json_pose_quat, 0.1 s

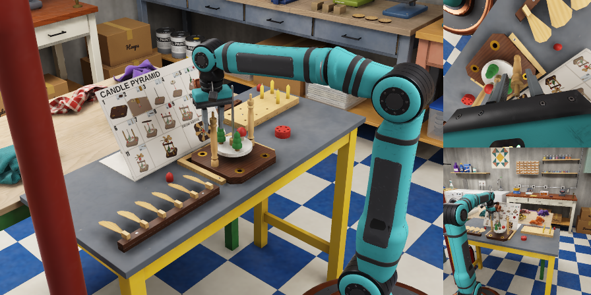R 581 85 168, 0 0 -100, 50 87 0, 36. Base. Camera -463 1129 904, 61 -63 -48, -73 -68 -3
{"arm": {"position": [0.581, 0.085, 0.168], "rotation": [0.000, -0.258, -0.966, 0.002], "gripper": 0.036}, "base": [0.000, 0.000, 0.000]}

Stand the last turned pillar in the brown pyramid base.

{"arm": {"position": [0.581, 0.086, 0.168], "rotation": [0.000, -0.258, -0.966, 0.001], "gripper": 0.040}}
